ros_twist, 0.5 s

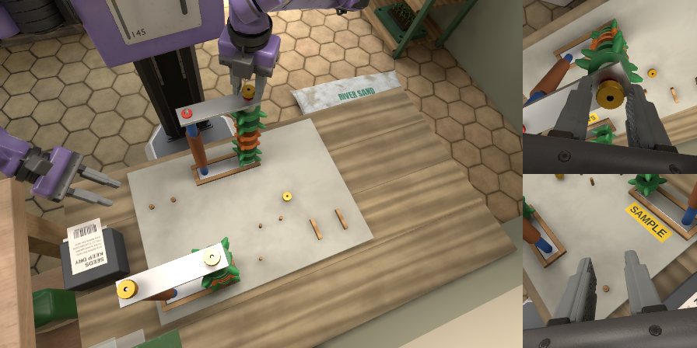R 477 -239 199, 44 62 -64, 82 -58 0, 31. L 435 97 329, 0 0 -100, 66 75 0, 36. Base. Camera 785 -66 786, -34 22 -91, 42 91 6

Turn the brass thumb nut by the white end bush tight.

right_twist: {linear: {x: 0.000, y: 0.000, z: 0.000}, angular: {x: 0.00, y: 0.00, z: 0.00}}
right_gripper: {position: 0.032}
left_twist: {linear: {x: 0.000, y: 0.000, z: -0.001}, angular: {x: 0.00, y: 0.00, z: -0.37}}
left_gripper: {position: 0.000}
cmd_vel: {linear: {x: 0.000, y: 0.000}, angular: {z: 0.000}}
